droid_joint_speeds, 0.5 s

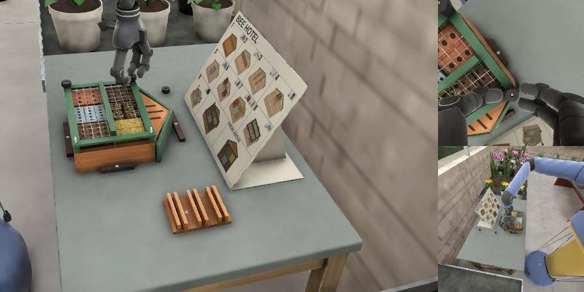R joints 80 49 -104 113 -72 -15 110, 638 -273 93, 1 0 -100, 74 67 1, 27, tips 0 -26 158, 15 24 160, -15 24 160. Torso joints 908. Base. Camera 282 -1409 754, 40 69 -60, 89 -45 7

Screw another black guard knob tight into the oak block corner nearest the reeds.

[0.08, -0.01, -0.12, 0.00, 0.08, 0.03, -1.78, 0.82, 0.000, 0.000, 0.000, 0.000, 0.000, 0.000, 0.000, 0.000, 0.000, 0.000, 0.000, 0.000, 0.000]
